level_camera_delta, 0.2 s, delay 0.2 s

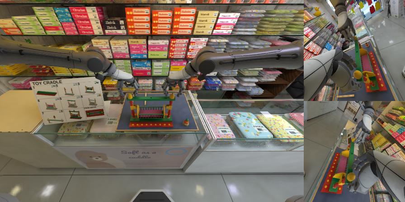R 116 359 440, 1 100 1, -95 1 30, 47, tips 13 19 134, 26 82 135, 7 82 135, -11 43 71. L -127 360 441, -1 100 -1, -95 -2 -32, 47, tips 13 -19 134, 26 -83 136, 6 -82 135, -11 -43 71. Base. Head 0 43. Camera 1484, 0 68 73, 100 0 0

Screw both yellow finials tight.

R500500499499430501501t500500500i500500500r500500500 L502500499502432500501t500500500i500499499m500500500r500500500 B500500500 E501500
